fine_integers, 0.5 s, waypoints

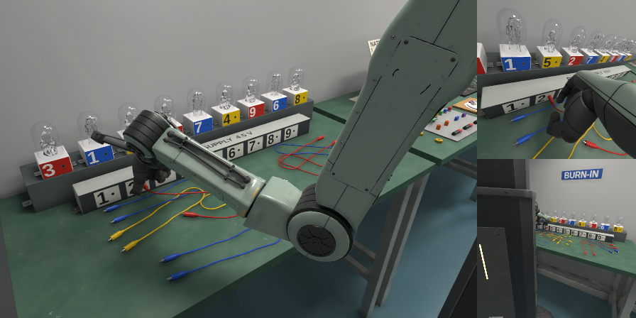R 624 -118 68, 32 7 -94, 23 -97 0, 12, tips 22 34 129, 23 78 130, 8 53 90, -13 48 80. Base. Camera 136 427 554, 34 -79 -51, -92 -39 0
62413,-11756,6758,-30405,-3491,-5165,1204,2205,3442,12876,2320,7844,13040,815,5267,8963,-1345,4831,7972,0,0,0

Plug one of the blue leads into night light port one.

62387,-10275,5232,-26976,-12083,-4871,1247,2148,3359,12862,2314,7912,13045,813,5286,8909,-1367,4832,7963,0,0,1
